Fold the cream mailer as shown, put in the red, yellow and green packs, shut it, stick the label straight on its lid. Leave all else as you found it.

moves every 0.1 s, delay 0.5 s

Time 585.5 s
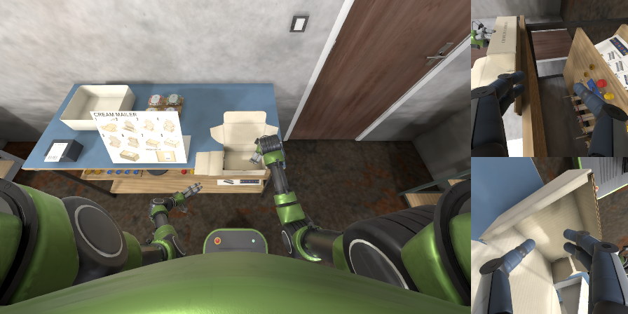C562 R523702362475597501466493406044t500469645i512530647m488530647e550654261 L444741330580518557476597504076t500547646i512454647m488454647e443655248 E500562

R501525498 L500498519
R500520499 L500497524
R501513499 L500496523
L500497519
Rt500496501
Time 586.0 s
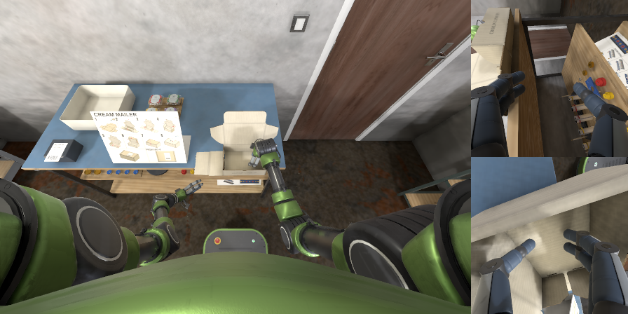C562 R521715363479598497481493402044t500469645i512530647m488530647e550654263 L444746336580517557477597503076t500547646i512454647m488454647e437655256 E500562

L500499506
Rt500495502
Rt500494502
R500511496
Rt500493502i500499501
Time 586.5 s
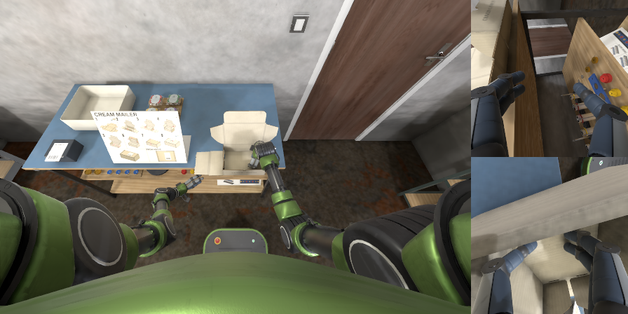C562 R521719365479598500480495402041t500472645i512530646m488530647e550654265 L444745345580517557477597503076t500547646i512454647m488454647e434654264 E500562

hold
Rt500492503
Rt500492503i500499501 L501501502
Rt500491503
hold
Rt500490502
hold
Rt500489502
hold
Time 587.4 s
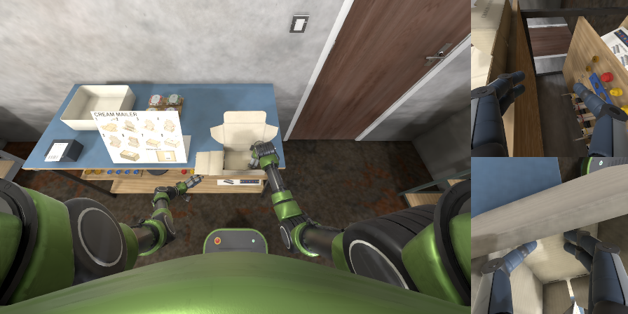C562 R521719365479598500480496402041t500472645i512530646m488530647e550654265 L444745347580517558476597503076t500547646i512454647m488454647e433653265 E500562

Ri500500501 L501497500499499498500
Rt500489503 L502493500498497495500
Rt500488503 L504487500495494489500
Ri500501501 L506480500493490482500
Rt500487502 L508474500491487477500
L509471499489485474500
L510469499487486475500
Rt500487502i500502500 L511468499484488477500
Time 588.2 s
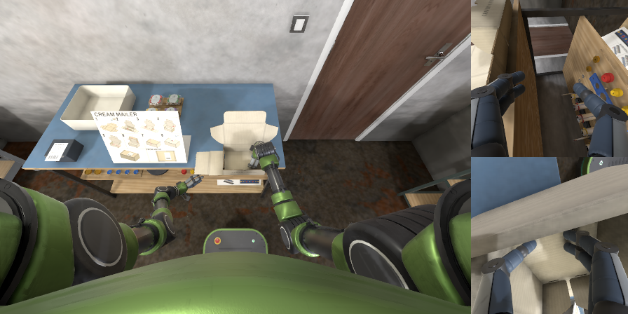C562 R521719365479598500480496402042t500471645i512529647m488530647e550654265 L444744347580516558478598502076t500547646i512454647m488454647e433653265 E500562

Rt500486502 L512466500480491481500
L513465501475495485500
Ri500503501 L514464502471498488500i500499500
Rt500485502 L514463502469499490500
L516464501469498494500i500498500
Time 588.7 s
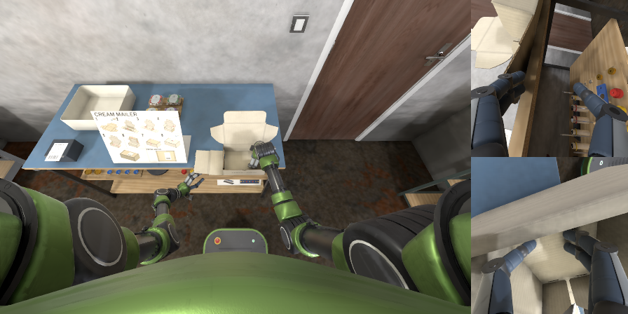C562 R521718365479598500480496402042t500470645i512529647m488530647e550654265 L447734347571502570508599489076t500547646i512455647m488454647e438655258 E500562

L518465500469496501500
Rt500485502i500504501 L520466499470495508500
L522466499471494513500
Rt500484502 L524467499473493515500i500498500
L527469499476492517500
